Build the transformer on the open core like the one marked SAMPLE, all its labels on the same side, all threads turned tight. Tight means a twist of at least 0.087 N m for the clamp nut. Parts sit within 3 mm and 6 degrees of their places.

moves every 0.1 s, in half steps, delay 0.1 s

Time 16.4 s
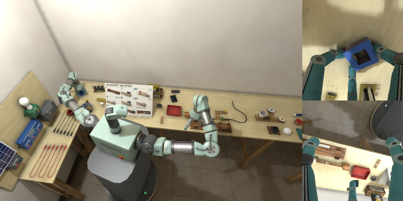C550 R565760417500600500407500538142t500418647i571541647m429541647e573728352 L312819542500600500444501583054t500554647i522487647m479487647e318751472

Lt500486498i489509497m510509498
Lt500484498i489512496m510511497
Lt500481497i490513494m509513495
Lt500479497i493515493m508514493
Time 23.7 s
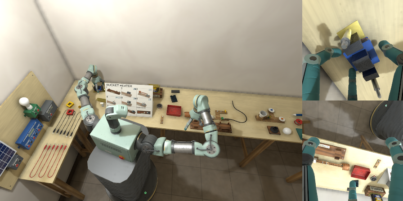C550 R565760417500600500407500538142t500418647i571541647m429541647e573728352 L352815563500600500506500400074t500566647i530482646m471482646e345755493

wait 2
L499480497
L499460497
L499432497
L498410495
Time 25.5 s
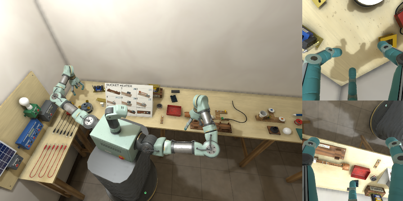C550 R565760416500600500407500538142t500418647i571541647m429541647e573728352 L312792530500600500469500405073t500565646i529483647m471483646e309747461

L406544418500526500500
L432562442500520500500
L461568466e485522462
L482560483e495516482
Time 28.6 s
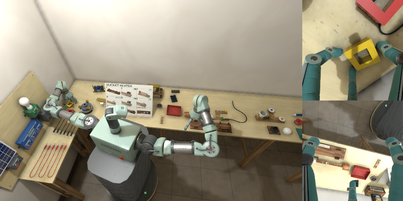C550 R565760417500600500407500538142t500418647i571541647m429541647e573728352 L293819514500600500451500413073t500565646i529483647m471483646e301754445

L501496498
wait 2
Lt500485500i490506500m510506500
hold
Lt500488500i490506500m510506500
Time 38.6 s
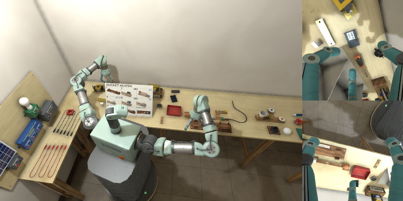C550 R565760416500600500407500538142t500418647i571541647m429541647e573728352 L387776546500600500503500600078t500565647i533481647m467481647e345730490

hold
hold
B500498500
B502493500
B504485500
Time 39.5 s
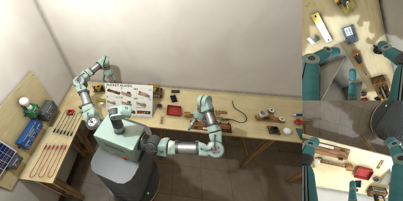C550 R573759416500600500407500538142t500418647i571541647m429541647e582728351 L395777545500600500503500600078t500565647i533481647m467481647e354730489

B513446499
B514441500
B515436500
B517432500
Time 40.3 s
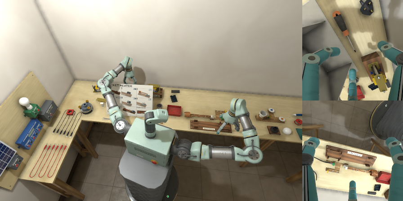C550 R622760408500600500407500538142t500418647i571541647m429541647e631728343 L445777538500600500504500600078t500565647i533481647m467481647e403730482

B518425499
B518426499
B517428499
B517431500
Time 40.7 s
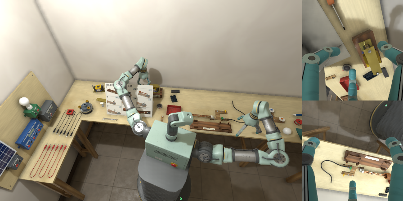C550 R653760403500600500408500538142t500418647i571541647m429541647e661728338 L476777533500600500504500600078t500565647i533481647m467481647e434730478

B516436500
B515441500
B513447499
B511454499
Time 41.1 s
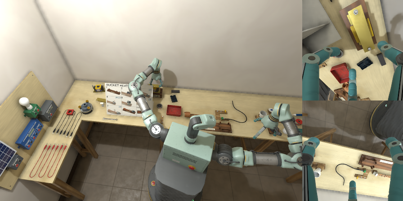C550 R680760399499600500408500538142t500418647i571541647m429541647e687728334 L503776529500600501504499600078t500565647i533481647m467481647e460730474

B509462500
B508469500
B506477500
B504485500
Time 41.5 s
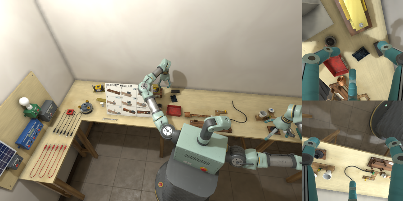C550 R696760396500600500408500538142t500418647i571541647m429541647e704728332 L519776527500600501504499600078t500565647i533481647m467481647e477730471

hold
hold
hold
hold
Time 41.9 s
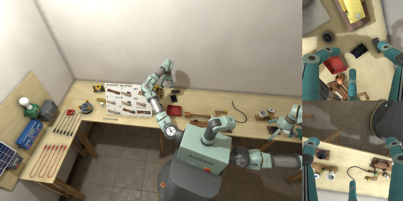C550 R700760395500600500408500538142t500418647i571541647m429541647e708728331 L523777527500600500504500600078t500565647i533481647m467481647e481730471

hold
hold
L499498497t500491500
hold
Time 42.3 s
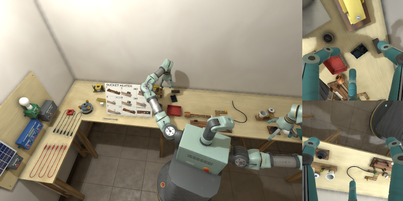C550 R700760396500600500408500538142t500418647i571541647m429541647e708728331 L523777527500600500504500600078t500565647i533481647m467481647e481730471

hold
Lt500497500
hold
hold
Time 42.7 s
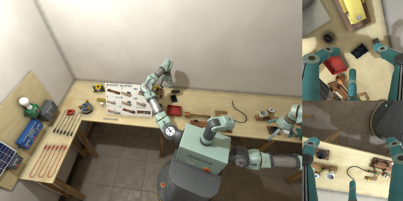C550 R700760395500600500408500538142t500418647i571541647m429541647e708728331 L523777526500600500504500600072t500557647i533481647m467481647e481730471

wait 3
L511504505
L527512513
L547524522
L562534532
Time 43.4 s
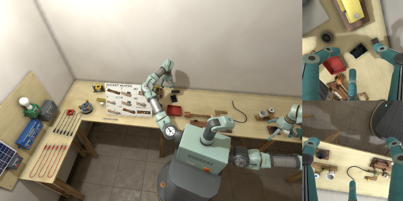C550 R700760395500600500408500538142t500418647i571541647m429541647e708728331 L525778528500600500504500600072t500556647i533481647m467481647e482731472

L581544540
L593554546
L597570548
L588584544
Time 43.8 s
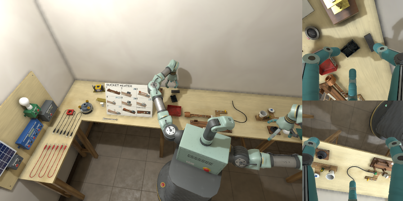C550 R700760396500600500408500538142t500418647i571541647m429541647e708728331 L537785534500600500504500600072t500556647i533481647m467481647e494734477

L566592533500500500500
L543590522
L522578510
L507560503
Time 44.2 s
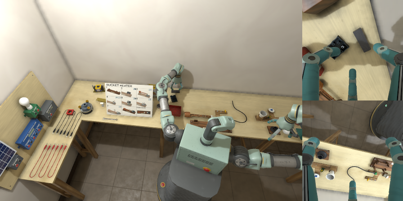C550 R700760396500600500408500538142t500418647i571541647m429541647e708728331 L548799540499600500504500600072t500556647i533481647m467481647e508742481

L501538498
hold
hold
hold
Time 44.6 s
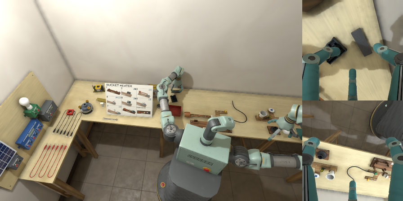C550 R700760395500600500408500538142t500418647i571541647m429541647e708728331 L549806540500600500504500600072t500556647i533481647m467481647e509746482

hold
L496510503
L497524505
L498542508
L499552506
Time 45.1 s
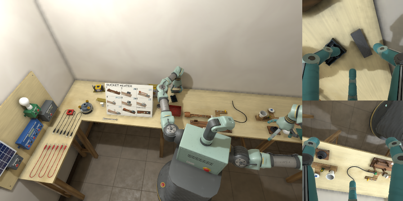C550 R700760395500600500408500538142t500418647i571541647m429541647e708728331 L549808541500600500504500600072t500556647i533481647m467481647e509747482

L498554504501500498500
L498550499
L496540498
L497530496
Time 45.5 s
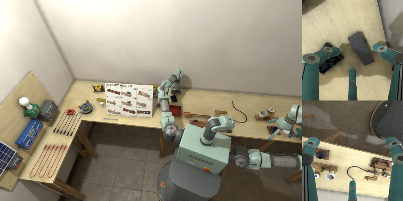C550 R700760396500600500408500538142t500418647i571541647m429541647e708728331 L549817542500600500504500600072t500556647i533481647m467481647e511752482

L497518496
L499508497
hold
hold
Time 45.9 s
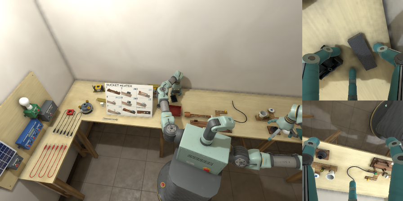C550 R700760395500600500408500538142t500418647i571541647m429541647e708728331 L549820542500600500504500600072t500556647i533481647m468481647e511755482

Li499501500
hold
Lt500481500
Lm499500500
hold
Lt500491499
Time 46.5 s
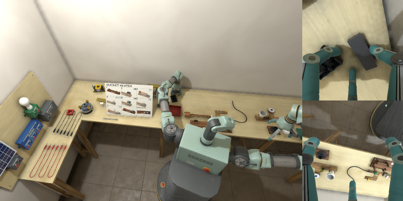C550 R700760395500600500408500538142t500418647i571541647m429541647e708728331 L549820542500600500504500600063t500544647i532481647m468481647e511755482

Lt500494499
Lt500494499
hold
Lt500499500i500500501
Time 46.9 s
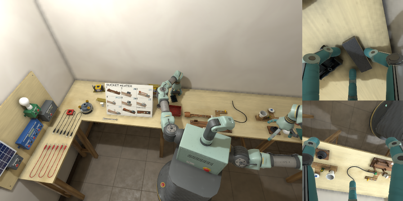C550 R700760395500600500408500538142t500418647i571541647m429541647e708728331 L549820542500600500504500600058t500535646i532481647m467481647e511755482

Lt500503500
Lt500507500m501500500
Lt500505500i501500500
Lt500501500
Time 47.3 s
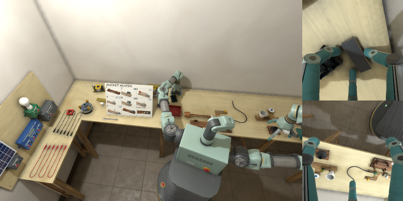C550 R700760395500600500408500538142t500418647i571541647m429541647e708728331 L549820542500600500504500600059t500537646i532481647m467481647e511755482

Li501499499
hold
Lt500491500m509505500
Lt500487500i489506500m503502500
Li489506500m510506500
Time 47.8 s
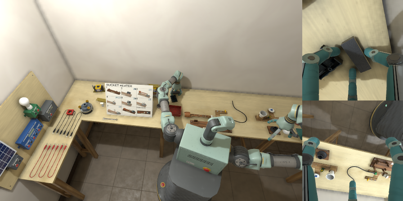C550 R700760395500600500408500538142t500418647i571541647m429541647e708728331 L549820542500600500504500600055t500534646i533481646m471483647e511755482

Lt500488500i489506500m509506501
Lt500487499i490506500
L496500498t500486499i490507500m509506501
Lt500486497i490508499m511508498
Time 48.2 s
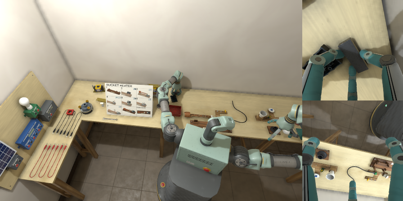C550 R700760395500600500408500538142t500418647i571541647m429541647e708728331 L550820542501600500504500600037t500525648i522485648m476486649e511755482

Lt500487494i491511496m513510495
Lt500489492i493513494m511510494
Lt500493493i498513495m506509495
hold
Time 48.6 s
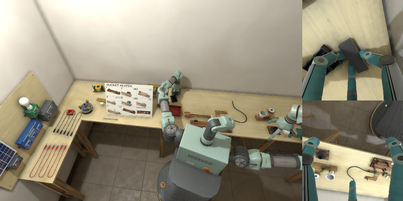C550 R700760395500600500408500538142t500418647i571541647m429541647e708728331 L549820542501600500504500600032t500526647i519487647m481487648e511755482

R496496498
hold
hold
L498482499
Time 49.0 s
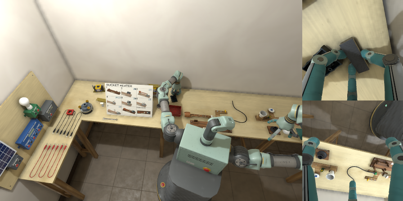C550 R700760395500600500408500538142t500418647i571541647m429541647e708728331 L549820542500600500504500600032t500528646i520489646m482488646e511755482

L498464499
L498436499t500495501i502497501m495499501
L499412497t500492501i503495501m491499501
L496384494t500488501i503494501m488499501
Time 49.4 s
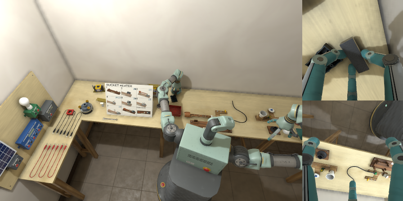C550 R700760396500600500408500538142t500418647i571541647m429541647e708728331 L549815542500600500504500600034t500528647i521488647m481487647e511753482

L493368492500498500500t500486498i503496500m489500500
L469364481500488500500t500495498i501500499m498501499
L441374466498476499500t500504499i499503499m505500499
L412392452498464499500t500508500m507501499
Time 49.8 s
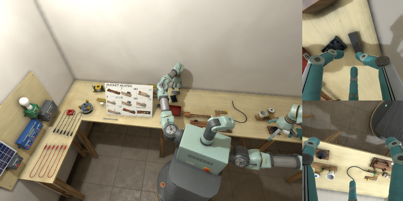C550 R700760395500600500408500538142t500418647i571541647m429541647e708728331 L547795541500600501501499600035t500516646i523484647m471487647e509742482

L397412442498456499500t500507501i498503500m506500500
L397432442499458502500
L408446448499462502500t500502500
L427458459499470502500
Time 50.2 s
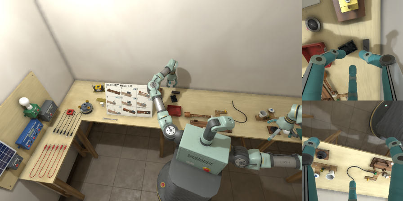C550 R700760395500600500408500538142t500418647i571541647m429541647e708728331 L532781532500600500479500598034t500524647i522487647m478487647e493733476

L446468468498476499500
L467478480498484499500
hold
L494494495
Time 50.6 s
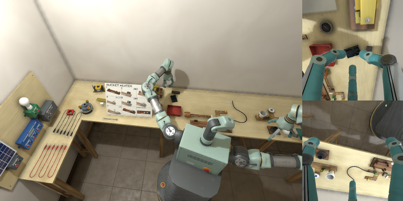C550 R700760395500600500408500538142t500418647i571541647m429541647e708728331 L524777528500600500467500594034t500525647i521487647m478487647e483731472

hold
hold
L509506504500508500500t500509500i508496500m493496500
L523514513502516501500t500512500i511494500m490494500
L544526523502528501500
